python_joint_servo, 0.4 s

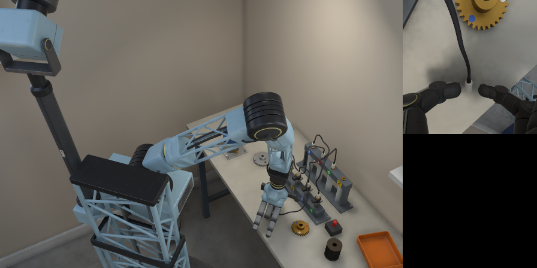R joints 83 50 28 125 118 -28 4, 294 -416 21, -9 5 -99, -99 12 10, 28, tips 0 -27 158, 30 125 157, 0 24 160, -30 122 159. Torso joints 634. Base. Camera -743 -604 1523, 65 31 -70, 36 -93 -7
arm.servo_j([1.448, 0.869, 0.482, 2.189, 2.057, -0.481, 0.072])
arm.gripper.move(0.028)
arm.move_thumb(0.000, -0.027, 0.158)
arm.move_index(0.030, 0.125, 0.157)
arm.move_middle(0.000, 0.024, 0.160)
arm.move_ring(-0.030, 0.122, 0.159)
torso.move(0.634)
base.move(0.000, 0.000, 0.000)

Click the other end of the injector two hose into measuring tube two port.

arm.servo_j([1.435, 0.895, 0.459, 2.176, 2.033, -0.465, 0.087])
arm.move_middle(0.000, 0.025, 0.160)
arm.move_ring(-0.030, 0.125, 0.156)
